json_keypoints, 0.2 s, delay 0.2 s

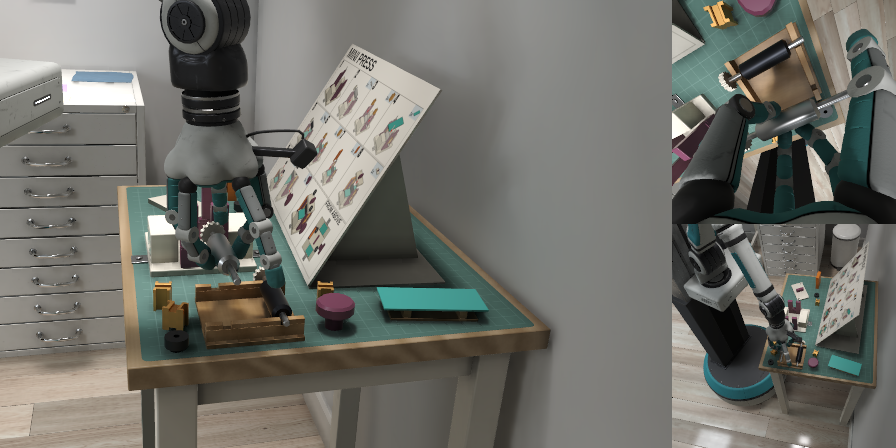R 453 -91 91, 7 2 -100, -88 -46 -7, 22, tips 0 -20 146, 93 -30 143, 12 17 146, -9 14 146, -95 -31 142. Base. Camera 584 -826 411, -1 94 -35, 100 3 7
{"arm": {"points": [444.8, -93.5, 210.8, 471.7, -81.2, 92.6, 434.2, -100.8, 89.7], "thumb": [0.0, -19.8, 146.2], "index": [93.1, -30.3, 143.2], "middle": [12.0, 16.9, 146.3], "ring": [-9.2, 14.3, 146.3], "little": [-94.9, -30.7, 142.2]}, "base": [0.0, 0.0, 0.000]}

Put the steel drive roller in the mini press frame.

{"arm": {"points": [417.1, -14.7, 258.5, 436.9, -5.8, 139.7, 412.6, -18.6, 137.9], "thumb": [0.0, -11.9, 142.5], "index": [89.6, -29.5, 145.0], "middle": [9.3, 10.7, 143.3], "ring": [-6.7, 7.4, 143.1], "little": [-89.5, -28.9, 145.0]}, "base": [-0.2, -0.1, 0.000]}
